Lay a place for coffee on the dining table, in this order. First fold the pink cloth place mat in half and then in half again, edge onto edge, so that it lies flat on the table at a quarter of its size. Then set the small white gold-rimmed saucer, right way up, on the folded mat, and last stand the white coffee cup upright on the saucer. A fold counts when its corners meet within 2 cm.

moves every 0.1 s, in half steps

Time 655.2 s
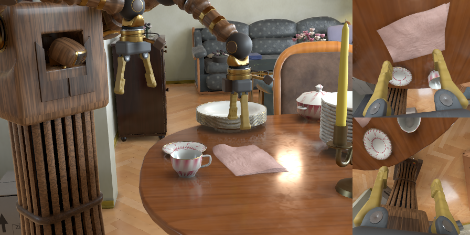C515 R470557539500600500431500428100e402485508 L540588550500600500520501402094e489491596

L472592481
L472586481
L477572486
L482556493
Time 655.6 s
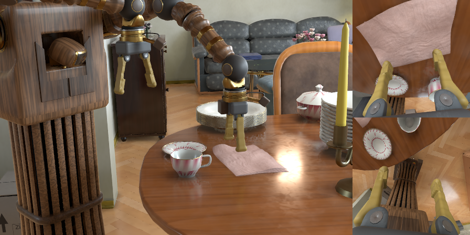C515 R470557539500600500431500428100e402485508 L537602546500600501520501402094e489502592

L488544500
L491536504
L491532506
L493528506
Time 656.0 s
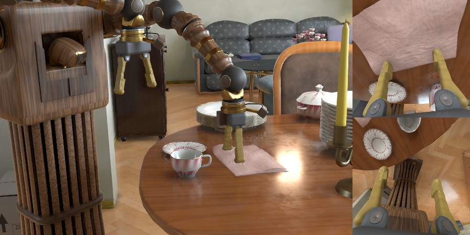C515 R470557539500600500431500428100e402485508 L536609545500600500520500402094e489508591

L491520508
L493510506
hold
hold
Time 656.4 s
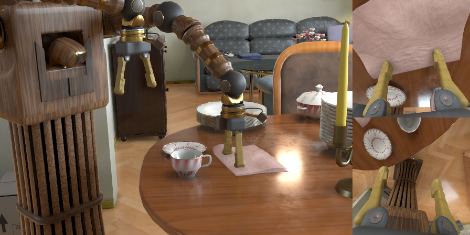C515 R470557539500600500431500428100e402485508 L536612545500600500520500402094e490510591

hold
L491500508500500500490
L492500510500500500490
L492500510500500500490
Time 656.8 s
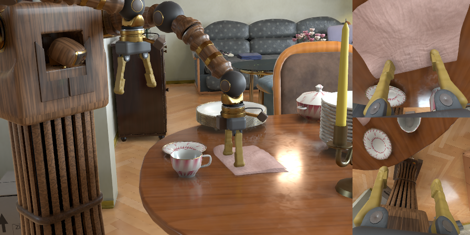C515 R470557539500600500431500428100e402485508 L536611545500600500520500402084e490510591

L492502510500500502492
hold
hold
hold
hold
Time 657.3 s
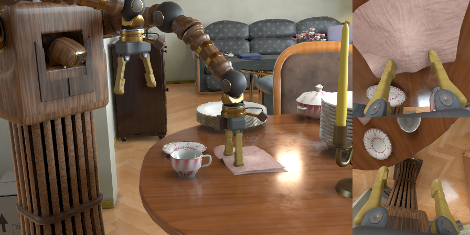C515 R470557539500600500431500428100e402485508 L536611545500600500520500402076e490510591

L492502510502498500490
L492502510502498500490
L490504510502500500490
L490504510500500502490
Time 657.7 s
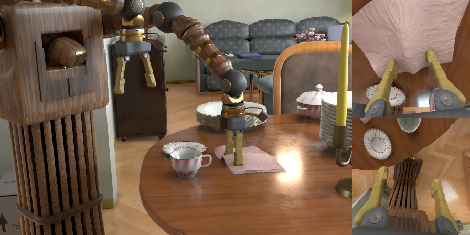C515 R470557539500600500431500428100e402485508 L536611545500600500521500402065e489510590

L490504510500500502490
L490504510500500502490
L488504513500500502490
L488504513500500502490
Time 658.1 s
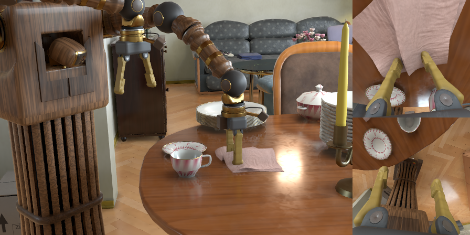C515 R470557539500600500431500428100e402485508 L536611545500600500520500402046e490510591

L488504513502500502490
L490504510502500500493
hold
hold
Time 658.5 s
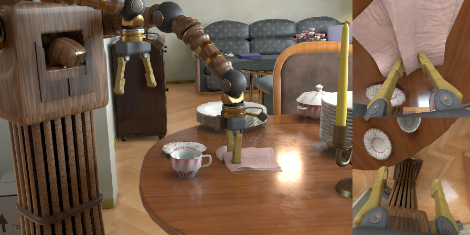C515 R470557539500600500431500428100e402485508 L536611545500600500520500402030e489510590

L490504510500500502500
hold
hold
hold
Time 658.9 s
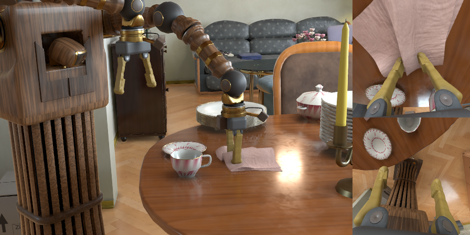C515 R470557539500600500431500428100e402485508 L536611545500600500520500402030e490510590

L490504512500500502490
L490504512500500502490
L490504512502500500490
L490502510502500500490
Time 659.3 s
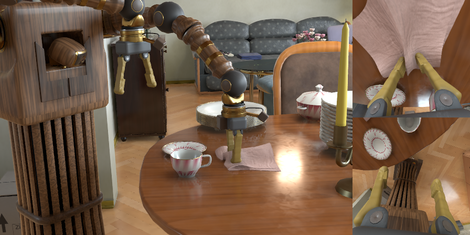C515 R470557539500600500431500428100e402485508 L536611545500600500520500402017e490510591

L490502510502500500490
L490502510500500502494
L490502510500500502494
hold
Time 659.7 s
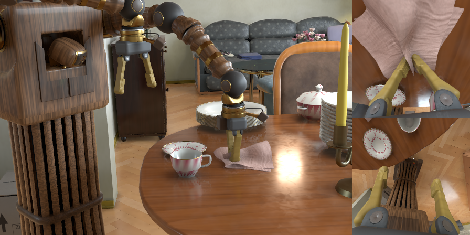C515 R470557539500600500431500428100e402485508 L536612545500600500520500402005e490510591

hold
hold
L492502510500500500490
hold
hold
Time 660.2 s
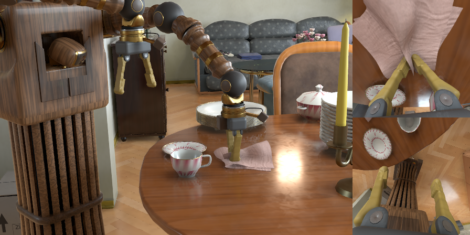C515 R470557539500600500431500428100e402485508 L536612545500600500520500402004e490510591

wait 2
L490502510502500500540
L490502510502500500540
L490502510502500500540
L490502510500500502540
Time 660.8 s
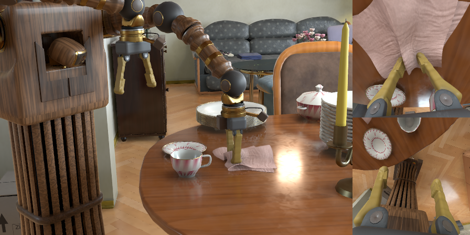C515 R470557539500600500431500428100e402485508 L536611545501600500520500402035e489510590

L490504510500500502527
hold
hold
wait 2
L490504512502500502490
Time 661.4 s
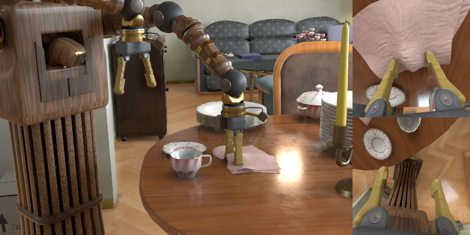C515 R470557539500600500431500428100e402485508 L536611545500600500520500402062e490510591

L490504512502500502490
L490504512502500502490
L488504513502500500490
L488504513500500500490
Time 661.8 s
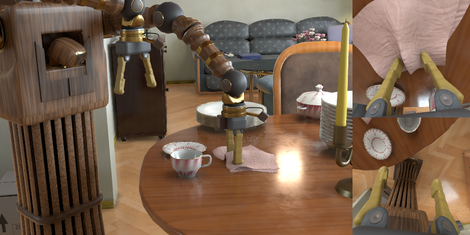C515 R470557539500600500431500428100e402485508 L536611545500600500520500402040e490510591

L488504513500500502490
hold
L490504512502498502497
hold
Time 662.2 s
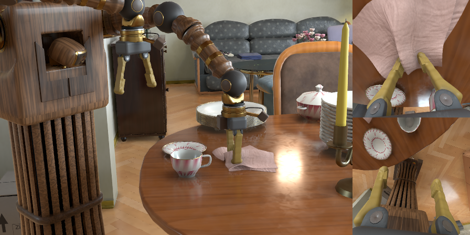C515 R470557539500600500431500428100e402485508 L536611545500600500520500402030e490510591

hold
hold
hold
L490504512500500502540
L490504512500500502540
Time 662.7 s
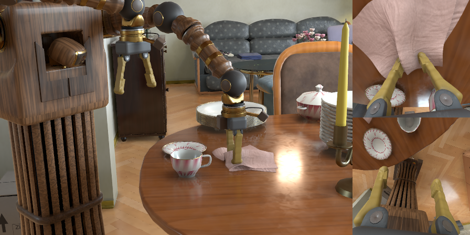C515 R470557539500600500431500428100e402485508 L536611545500600500521500402037e490510590

L490504512500500502540
L488504511502500502540
L488504511502500502534
hold
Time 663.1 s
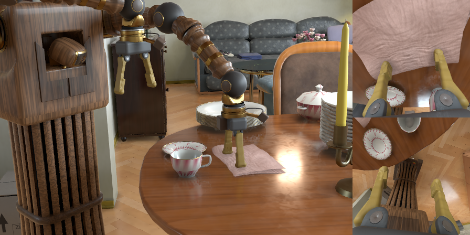C515 R470557539500600500431500428100e402485508 L536612545500600500521500402099e490511591

hold
hold
L490500510500500500500
hold
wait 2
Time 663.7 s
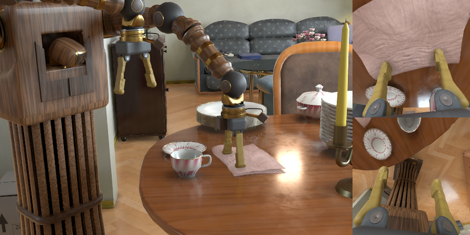C515 R470557539500600500431500428100e402485508 L536612545500600500521500402099e490510591

hold
hold
hold
L490500510
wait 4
L490484510500500500494
L494468511
L509458516
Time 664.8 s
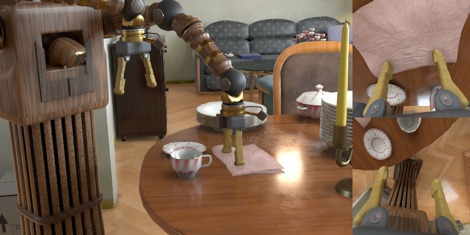C515 R470557539500600500431500428100e402485508 L536610545500600500521500402093e490508591

L525460522
L528480527502500502500
L524500526
L510518520
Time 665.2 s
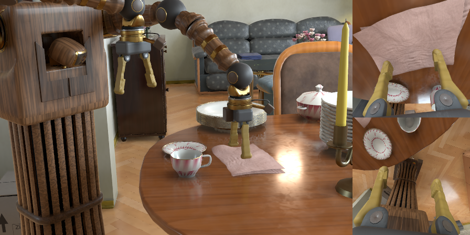C515 R470557539500600500431500428100e402485508 L541607548500600500521501402093e491508593

L499528516
L493532514
L489530515
L488520513
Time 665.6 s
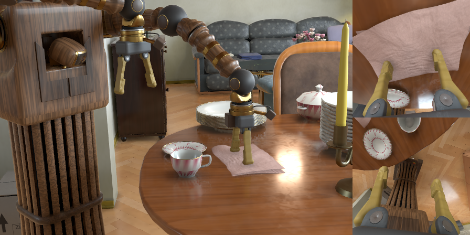C515 R470557539500600500431500428100e402485508 L542612548500600501521501402093e492513593

L486512513
hold
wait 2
L484506513503500504490
L484506513503500504490
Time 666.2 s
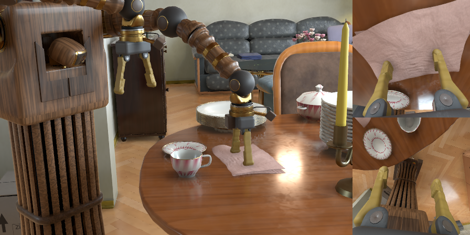C515 R470557539500600500431500428100e402485508 L542612548500600500521500402094e492514593

L484506513502500502490
L483508518502500502492
L481508518
hold
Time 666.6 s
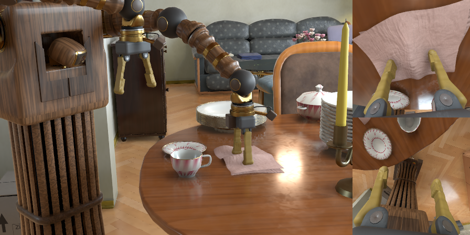C515 R470557539500600500431500428100e402485508 L543611547500600500521500402076e492514593

hold
hold
L481510518503498504490
L481510518503498504490
L481510518503500504490
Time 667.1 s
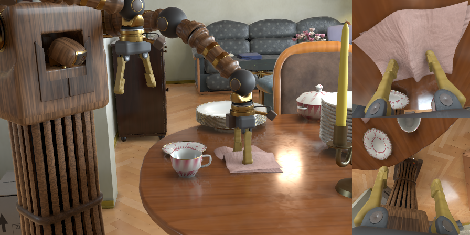C515 R470557539500600500431500428100e402485508 L543611547500600500521500402066e492514593

L480510520503500504490
L480512520503500504490
L480512520503500504490
L480512520503500504497
